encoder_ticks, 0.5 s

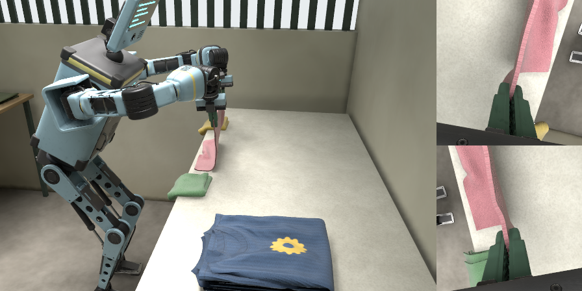R joints 132 33 -93 94 103 -80 -29, 547 -108 1008, 10 21 -97, 100 1 10, 3. L joints 121 37 -76 96 92 -96 -31, 546 163 1008, 10 -12 -99, -100 1 -10, 3. Torso joints 385. Base. Camera 729 -1481 1540, -11 90 -41, 99 12 0
3553,2423,993,3123,3217,1133,1714,3,3422,2470,1179,3143,3097,958,1693,3,385,0,0,2048

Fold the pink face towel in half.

3560,2425,999,3131,3224,1123,1721,0,3430,2474,1186,3155,3104,949,1702,0,385,0,0,2048
